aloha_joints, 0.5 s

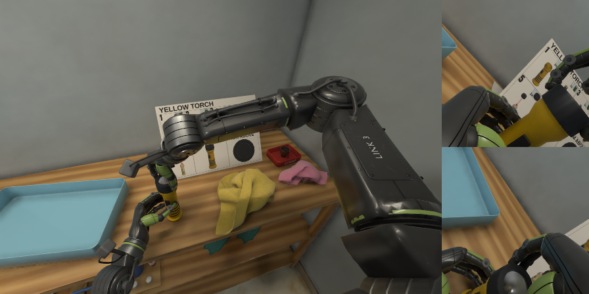R joints 106 29 -100 114 68 -65 69, 462 -9 177, 0 1 -100, 91 41 0, 50, tips 12 13 124, 24 78 125, 7 80 125, -10 43 55, -22 42 50. L joints -4 10 -23 114 -148 18 -113, 461 -5 95, 34 -94 0, -94 -34 0, 34, tips 15 -22 124, 21 -71 126, 4 -71 126, -13 -72 122, -27 -68 109. Torso joints 352. Base. Head -22 38. Camera 102 -33 553, 73 -29 -62, -37 -93 0
[-0.065, 0.177, -0.403, 1.993, -2.588, 0.312, -1.968, 0.35, 0.015, -0.022, 0.124, 0.021, -0.071, 0.126, 0.004, -0.071, 0.126, -0.013, -0.072, 0.122, -0.027, -0.068, 0.109, 1.857, 0.500, -1.751, 1.986, 1.180, -1.131, 1.203, 0.52, 0.012, 0.013, 0.124, 0.024, 0.078, 0.125, 0.007, 0.080, 0.125, -0.010, 0.043, 0.055, -0.022, 0.042, 0.050, 0.352, 0.000, 0.000, 0.000, -0.384, 0.665]

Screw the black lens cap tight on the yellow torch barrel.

[-0.079, 0.152, -0.390, 2.000, -2.611, 0.322, -1.970, 0.42, 0.015, -0.018, 0.124, 0.021, -0.076, 0.126, 0.004, -0.076, 0.126, -0.013, -0.076, 0.122, -0.027, -0.073, 0.109, 1.858, 0.496, -1.752, 1.989, 1.173, -1.141, 1.224, 0.36, 0.027, 0.050, 0.114, 0.021, 0.060, 0.122, 0.005, 0.062, 0.121, -0.010, 0.042, 0.056, -0.022, 0.042, 0.050, 0.352, 0.000, 0.000, 0.000, -0.384, 0.665]
